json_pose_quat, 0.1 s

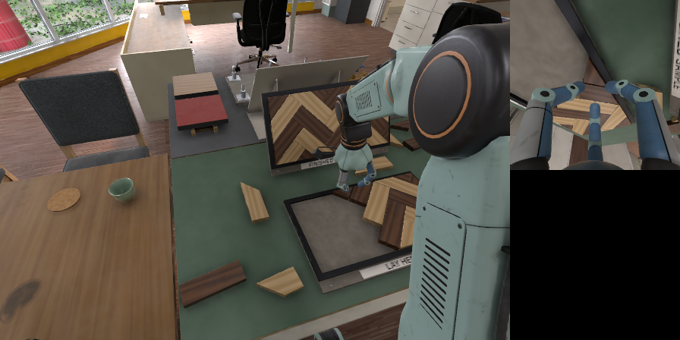R 419 -206 69, -10 -21 -97, 51 -85 13, 37, tips 0 -26 146, 23 13 146, -23 13 147. Base. Camera 56 190 601, 66 -19 -72, -27 -96 0
{"arm": {"position": [0.419, -0.206, 0.069], "rotation": [0.088, 0.959, 0.260, -0.077], "gripper": 0.037, "thumb": [0.000, -0.026, 0.146], "index": [0.023, 0.013, 0.146], "middle": [-0.023, 0.013, 0.147]}, "base": [0.000, 0.000, 0.000]}

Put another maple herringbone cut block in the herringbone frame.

{"arm": {"position": [0.419, -0.207, 0.068], "rotation": [0.087, 0.959, 0.260, -0.077], "thumb": [0.000, -0.025, 0.147]}, "base": [0.001, -0.013, 0.000]}
